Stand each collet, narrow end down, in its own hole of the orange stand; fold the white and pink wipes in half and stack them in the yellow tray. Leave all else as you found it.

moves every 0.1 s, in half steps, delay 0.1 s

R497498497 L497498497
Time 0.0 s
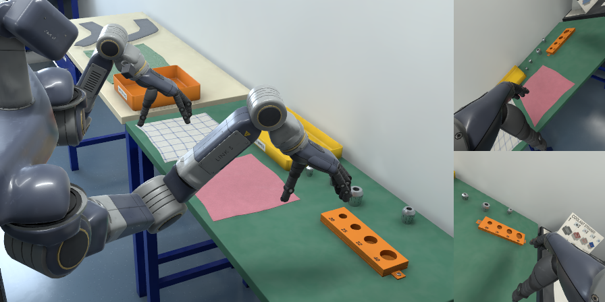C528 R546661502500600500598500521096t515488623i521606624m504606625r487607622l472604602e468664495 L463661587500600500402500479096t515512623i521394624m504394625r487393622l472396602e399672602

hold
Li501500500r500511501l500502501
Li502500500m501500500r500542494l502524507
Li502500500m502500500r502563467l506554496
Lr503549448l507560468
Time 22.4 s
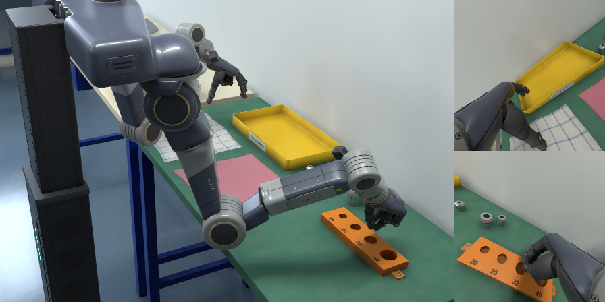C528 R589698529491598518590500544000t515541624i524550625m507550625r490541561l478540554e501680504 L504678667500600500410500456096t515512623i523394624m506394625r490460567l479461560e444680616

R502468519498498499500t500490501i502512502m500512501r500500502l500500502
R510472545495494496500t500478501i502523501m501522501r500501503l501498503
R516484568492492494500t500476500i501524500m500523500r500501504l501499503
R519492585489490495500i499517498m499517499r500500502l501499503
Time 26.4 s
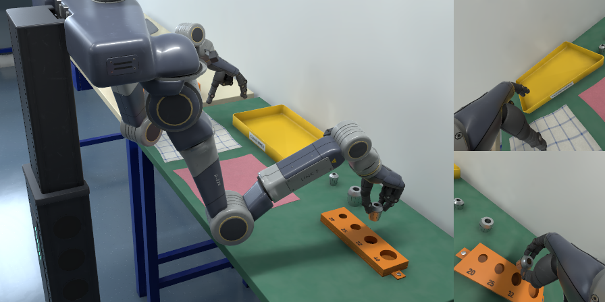C528 R589692532500600500590500545025t515528624i524568625m506568625r490542556l478542551e501680505 L504678667500600500410500456096t515512623i523394624m506394625r490460567l479461560e444680616

R495530487
hold
hold
hold
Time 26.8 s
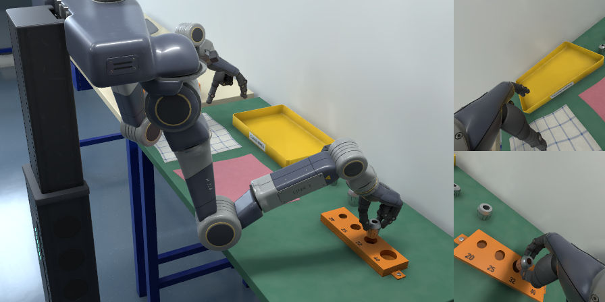C528 R588697529500600500590500544025t515528624i524568625m506568625r490543556l478542551e498681504 L504678667500600500410500456096t515512623i523394624m506394625r490460567l479461560e444680616

R496508500497500496500
R494518499495500493500
R496522500496500494500
R497522501
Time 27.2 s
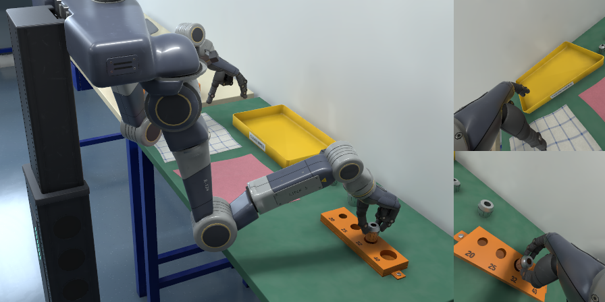C528 R588701529504600498590498543025t515528624i524568625m506568625r490543556l478542551e495682504 L504678667500600500410500456096t515512623i523394624m506394625r490460567l479461560e444680616

R498518499
R498514499
R498506499501500498500
hold
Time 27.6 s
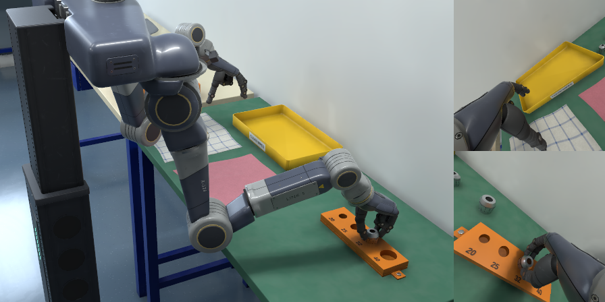C528 R588704529504600498590497544025t515528624i524568625m506568625r490543556l478542551e493682504 L504678667500600500410500456096t515512623i523394624m506394625r490460567l479461560e444680616

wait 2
R498498499t501510498i499495499m500495499
R498500499t499500500i500499500m500499500
Rt500499500i500501500m500501500
Rt500498500i500503500m500503500
Rt500497500i500504500m500504500
Rt500493500i500506500m500507500r500499502l500499501
